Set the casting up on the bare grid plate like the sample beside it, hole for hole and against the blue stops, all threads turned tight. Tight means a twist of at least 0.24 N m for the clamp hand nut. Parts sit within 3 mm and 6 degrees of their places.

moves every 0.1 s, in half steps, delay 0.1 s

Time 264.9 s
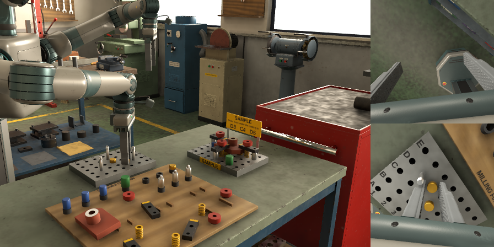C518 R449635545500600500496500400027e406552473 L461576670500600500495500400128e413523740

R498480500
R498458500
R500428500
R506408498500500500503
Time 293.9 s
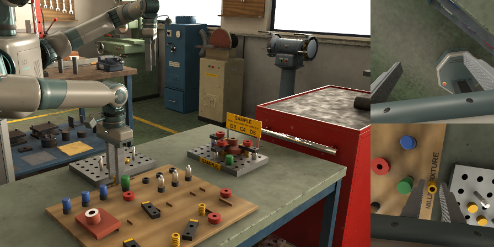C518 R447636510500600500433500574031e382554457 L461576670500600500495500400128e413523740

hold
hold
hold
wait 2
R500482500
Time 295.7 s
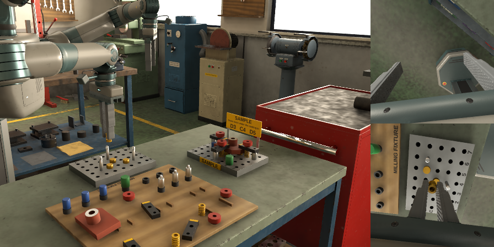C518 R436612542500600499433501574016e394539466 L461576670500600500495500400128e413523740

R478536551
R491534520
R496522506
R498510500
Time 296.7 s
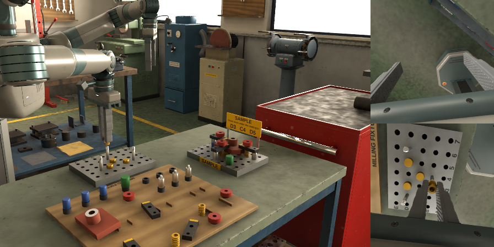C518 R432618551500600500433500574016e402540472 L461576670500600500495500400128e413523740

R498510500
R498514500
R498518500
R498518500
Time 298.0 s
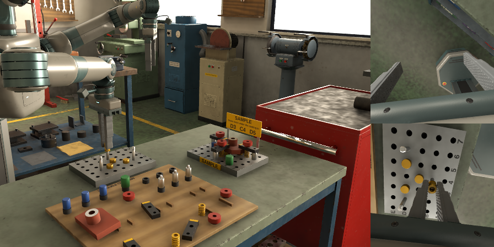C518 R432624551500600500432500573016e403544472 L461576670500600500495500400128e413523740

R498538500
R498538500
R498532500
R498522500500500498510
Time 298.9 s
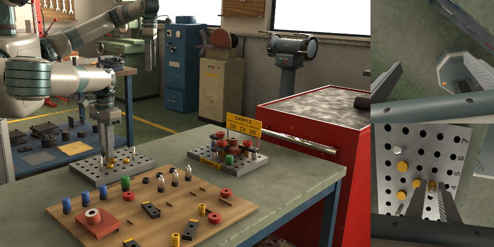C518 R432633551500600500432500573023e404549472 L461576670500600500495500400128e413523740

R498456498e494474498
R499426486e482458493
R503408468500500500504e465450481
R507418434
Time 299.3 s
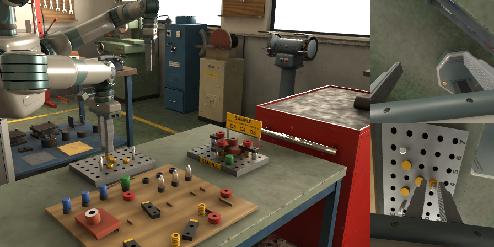C518 R433625549500600500432500573023e403545471 L461576670500600500495500400128e413523740

R512440401
R515466375
R516482365500500500505
R516492363e412520448
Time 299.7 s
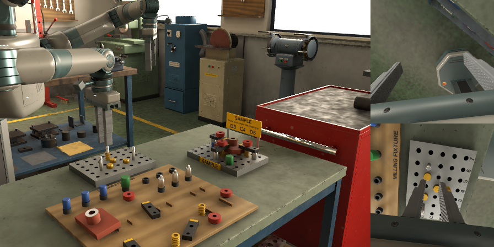C518 R435615533500600501432500573032e390542463 L461576670500600500495500400128e413523740

R516498365
R518502367
R518506367
R517518371
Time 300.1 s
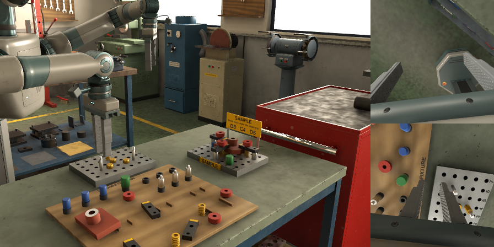C518 R438615509500600501432499573032e374546454 L461576670500600500495500400128e413523740

R515528379
R510540413
R506542448
R501532480e500502500
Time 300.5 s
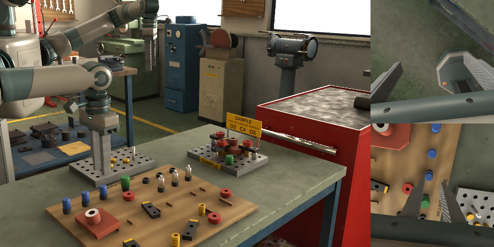C518 R441620489500600501432499573032e365551450 L461576670500600500495500400128e413523740

Re504496502
hold
hold
hold
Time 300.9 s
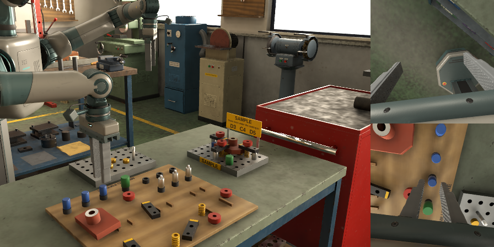C518 R441623488500600500432500573032e364552450 L461576670500600500495500400128e413523740

R498512502
R498526502
R498542502
R498546502
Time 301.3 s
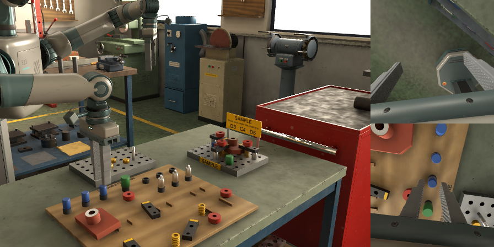C518 R441626488500600500432500573032e365552450 L461576670500600500495500400128e413523740

R498542502
R498530502
R498516502
hold
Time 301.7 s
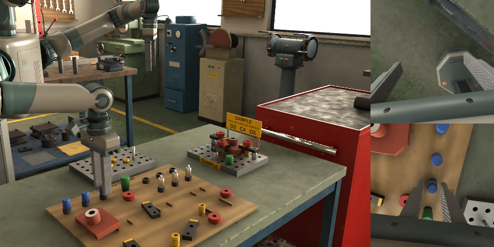C518 R441633488500600500432500573032e365554450 L461576670500600500495500400128e413523740

hold
R498498500500502500478
hold
hold
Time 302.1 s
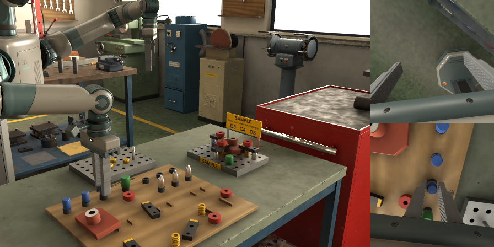C518 R441634488500600500432500574019e365555450 L461576670500600500495500400128e413523740

hold
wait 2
R498482502
R498462502500498500500
R498428504500496500500
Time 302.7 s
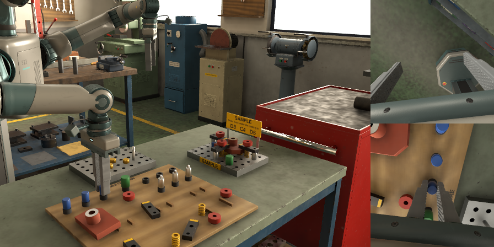C518 R441633488500600500433500574019e365555450 L461576670500600500495500400128e413523740

R498406510500492500500
R504396538500480500500
R507404572500470500500e543458518
R512426606498462500500e567456529
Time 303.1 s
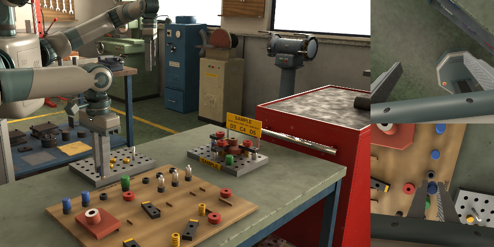C518 R442618491500600501427500569019e365551450 L460576670500600500495500400128e413523740

R513450624498460500500e580458537
R514472636500460502500e592464546
R514486638502460502500
R514494640502458500500
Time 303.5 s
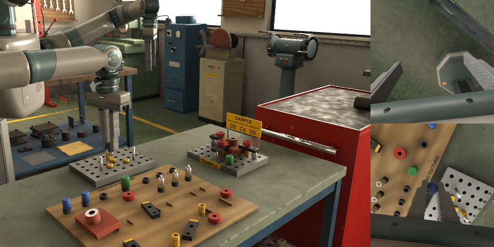C518 R444609512500600499413500549019e378544456 L461576670500600500495500400128e413523740

R514498640502458500500
R514502640502458500500
R516508637502460500500e599484580
R514524634502460500500e596492582
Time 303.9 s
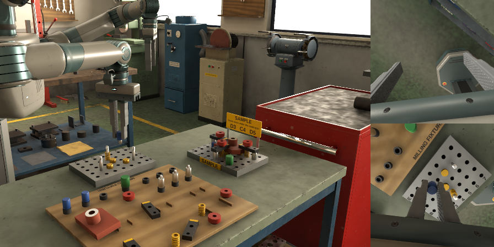C518 R447609536500600500403500526019e395540466 L461576670500600500495500400128e413523740

R513542620500462498500
R508570584500472498500
R502590542502484500500
R498584510502494500500
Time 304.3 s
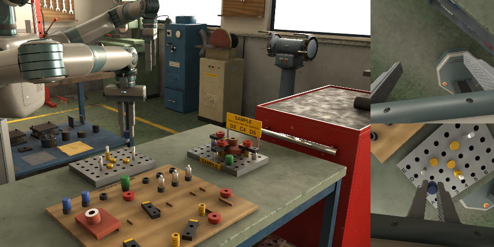C518 R450618556500600499400500506019e410540480 L461576671500600500495500400128e413523740

R498560498
R498532498
hold
hold
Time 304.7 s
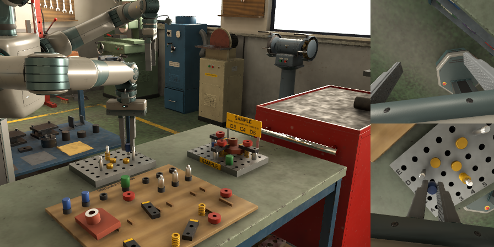C518 R450629556500600500400500504019e412548480 L461576670500600500495500400128e413523740

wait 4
R498496498
hold
R498498498
R498498498
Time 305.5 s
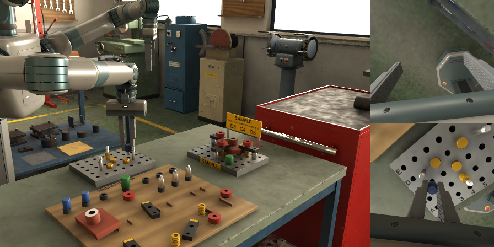C518 R450629556500600500400500504019e412548480 L461576670500600500495500400128e413523740

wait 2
R498500500
R496504500
R496512500
R496518500
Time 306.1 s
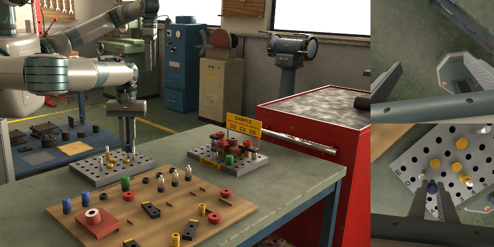C518 R450629556500600500400500504019e412548480 L461576670500600500495500400128e413523740

R498514500
hold
hold
R498498498
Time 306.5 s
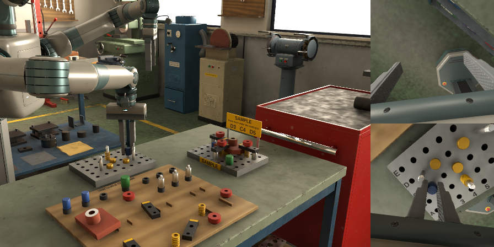C518 R450632556500600500400500504019e412550480 L461576670500600500495500400128e413523740

hold
R498500498e502494504
R498504500
R498510500
R498514500
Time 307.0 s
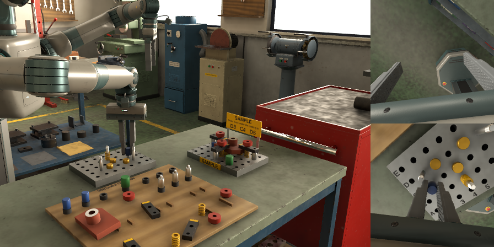C518 R450632556500600500400500504019e412549480 L461576671500600500495500400128e413523740

R498512498500500500510
R498506498500500500506
hold
hold
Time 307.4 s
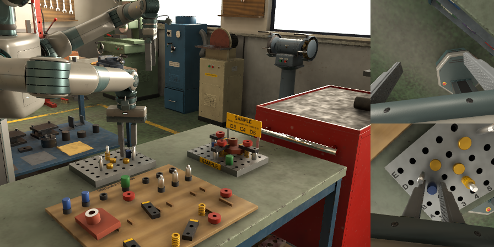C518 R450634556500600500400500504025e413550481 L461576670500600500495500400128e413523740

R498496500
R498478500
R498452498
R496420490500498500500
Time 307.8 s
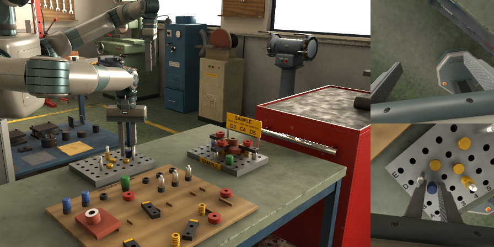C518 R450633556500600500400500504025e413550480 L461576670500600500495500400128e413523740

R491402474500496500503
R483410439500492500500
R476434401500490500500e423476433
R471462375500488500500
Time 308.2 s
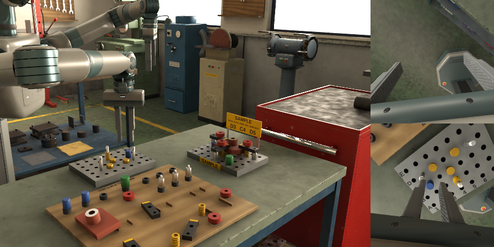C518 R448618549500600500400500501028e408543477 L461576671500600500495500400128e413523740

R468478365500488500503
R468490365500488500500
R468496365500488500500
R468498365498486500500e397524440
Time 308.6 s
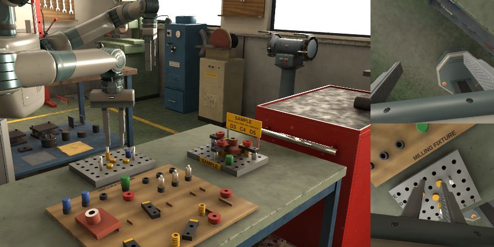C518 R443614526500600501400500494031e390544462 L461576670500600500495500400128e413523740

R468500363498486500500e398520448
R468502363498488500500
R468506365498488500503
R468518369498488502500
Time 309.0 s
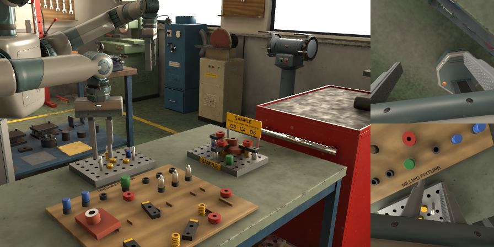C518 R438614502500600501401501486031e371548452 L461576670500600500495500400128e413523740

R473528379498488500500
R478540411498490500500
R486542447
R493532478498496500500
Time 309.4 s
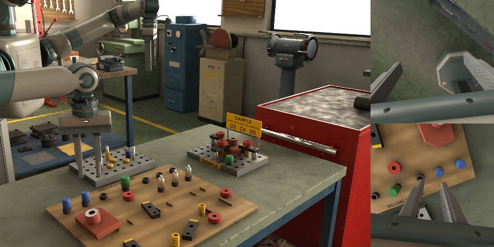C518 R434620483500600501402500479034e356554447 L461576670500600500495500400128e413523740

R498514494
hold
hold
hold
hold
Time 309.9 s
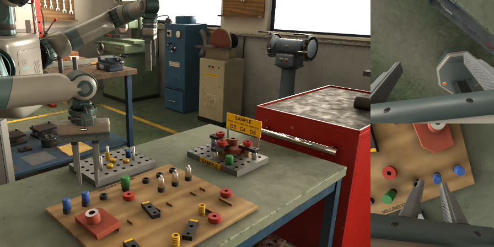C518 R433623481500600500402500478034e355555447 L461576670500600500495500400128e413523740

hold
R498498504
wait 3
R492508494
R485520487
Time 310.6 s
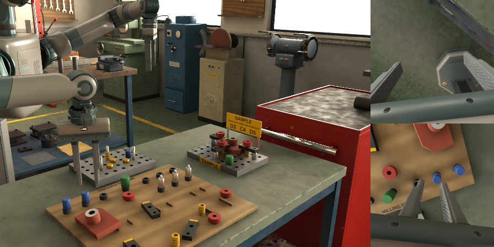C518 R433623481500600500402500478034e355555447 L461576670500600500495500400128e413523740

R483538485
R490548490
R496546498
R500534502
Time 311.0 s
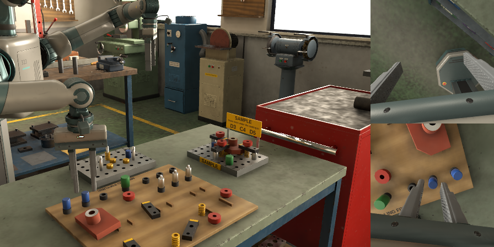C518 R431629479500600500402500478034e352557446 L461576670500600500495500400128e413523740

R498518502
R498506502
hold
R498498502500500500476
